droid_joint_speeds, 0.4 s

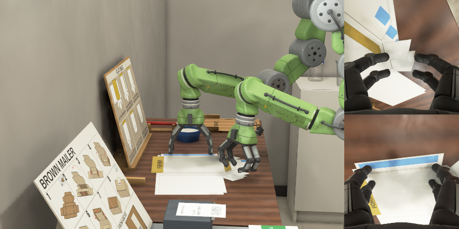R joints -23 4 34 65 49 -132 -110, 493 -19 29, -1 0 -100, -100 -1 1, 120, tips 18 -68 147, 18 68 147, -18 68 147, -18 -68 147. L joints -13 -28 17 121 129 129 101, 336 158 20, 14 5 -99, -71 70 -6, 44, tips 18 30 130, 18 -30 130, -18 -30 131, -18 30 130. Torso joints 733. Base. Camera 359 1881 617, 10 -97 -24, -99 -10 0

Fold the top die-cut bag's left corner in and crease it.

[-0.01, 0.05, -0.13, -0.01, -0.13, 0.16, -0.27, 0.05, 0.000, 0.000, 0.000, 0.000, 0.000, 0.000, 0.000, 0.000, 0.000, 0.000, 0.000, 0.000, -0.17, -0.01, -0.11, 0.03, -0.05, -0.06, 0.70, 0.65, 0.000, 0.000, 0.000, 0.000, 0.000, 0.000, 0.000, 0.000, 0.000, 0.000, 0.000, 0.000, 0.000, 0.000, 0.000, 0.000]
